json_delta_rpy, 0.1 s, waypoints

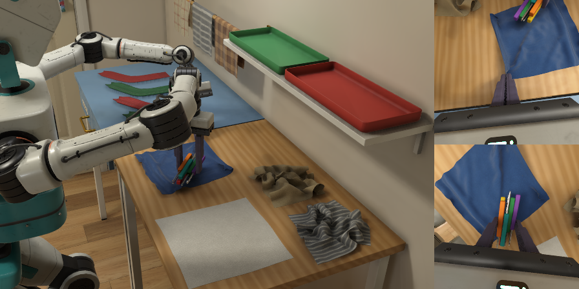R 474 -56 826, 0 1 -100, 77 -64 -1, 44. L 579 143 799, 1 -46 -89, -100 0 -1, 2. Base. Camera 96 -1138 1554, 34 80 -50, 92 -39 0

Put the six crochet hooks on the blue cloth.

{"right": {"position": {"x": 2.0, "y": 5.7, "z": 0.3}, "rotation": {"roll": 0.0, "pitch": 0.0, "yaw": 3.2}, "grip": 0.30}, "left": {"position": {"x": -0.3, "y": -0.3, "z": 0.1}, "rotation": {"roll": 0.8, "pitch": 0.1, "yaw": 0.0}, "grip": 0.03}}
